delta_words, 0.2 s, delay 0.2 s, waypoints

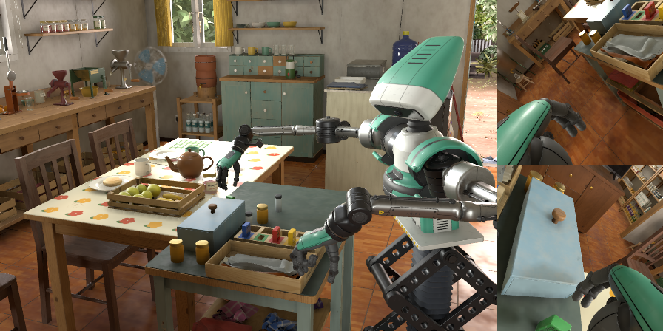R -90 675 1950, 0 100 0, -76 0 -66, 37, tips 15 21 124, 24 73 125, 7 73 125, -10 40 66, -21 40 60. L 144 591 1073, 0 100 1, 80 0 -60, 57, tips 15 -11 124, 24 -83 125, 6 -83 125, -10 -40 66, -22 -39 59. Base. Camera 1594, -1 29 96, 100 2 0

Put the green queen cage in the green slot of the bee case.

R right 1 down 35 away 3 close 3t500501500i500498500m500498500r500500499l500500500 L right 0 tipaway 0 close 1t500499500i500500500m500500500r500499500l501500499 B500500500
